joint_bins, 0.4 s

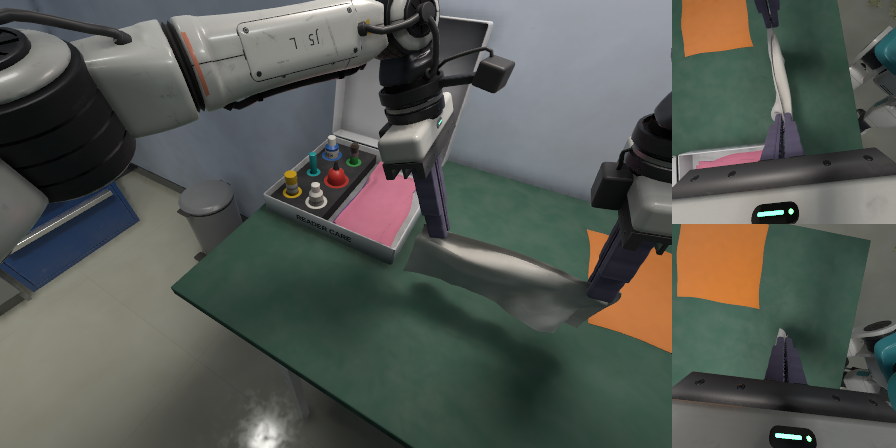R joints 115 71 -100 125 105 -110 -1, 315 -345 172, -13 -18 -98, -82 57 0, 3. L joints 101 -10 -92 56 -59 81 -60, 430 -180 173, -22 -32 -92, -82 57 0, 4. Torso joints 312. Base. Head -5 46. Camera 150 -7 482, 69 -6 -72, -9 -100 0

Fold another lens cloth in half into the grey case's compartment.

129 125 130 122 129 125 121 7 130 130 129 130 128 128 132 9 128 128 128 128 128 128
